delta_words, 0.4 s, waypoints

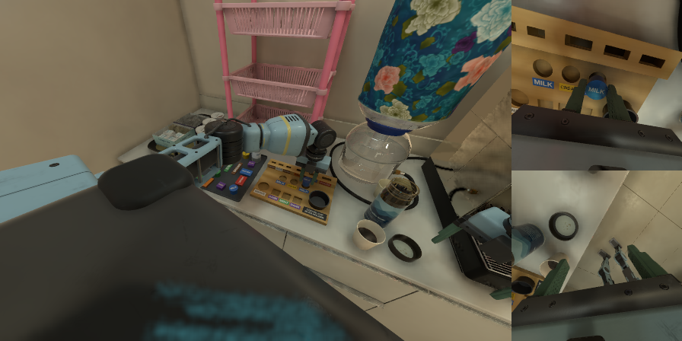R 443 387 128, 0 100 0, 30 0 -95, 100. L 207 496 475, 0 100 0, 90 0 -44, 35. Base. Head 39 43. Camera 548, 0 68 73, 100 0 0

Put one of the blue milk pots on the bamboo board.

R right 0 tipaway 0 L right 1 down 2 away 2 close 2 B500500500 E498500
